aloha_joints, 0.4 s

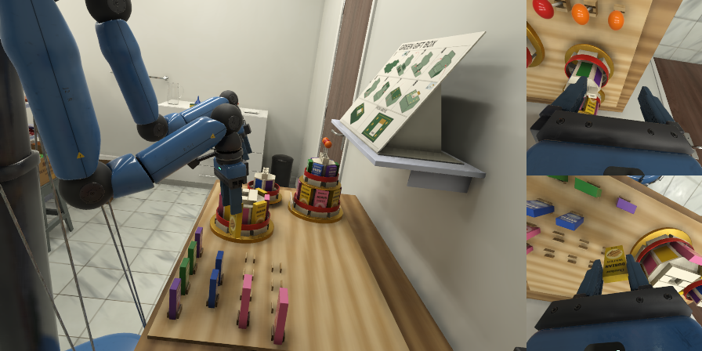R joints -25 3 116 -1 -111 5, 427 -56 166, 13 4 -99, -34 94 -1, 43. L joints 34 14 99 17 -96 -43, 526 434 166, 39 -9 -91, 24 97 0, 92. Torso joints 801. Base. Camera 339 -821 523, 20 92 -33, 98 -17 11
[0.589, 0.243, 1.725, 0.302, -1.671, -0.757, 0.98, -0.445, 0.051, 2.030, -0.026, -1.943, 0.090, 0.45, 0.801, 0.000, 0.000, 0.000]

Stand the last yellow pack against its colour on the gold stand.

[0.589, 0.242, 1.726, 0.302, -1.671, -0.757, 0.98, -0.655, 0.150, 1.902, -0.010, -1.910, 0.084, 0.42, 0.801, 0.000, 0.000, 0.000]
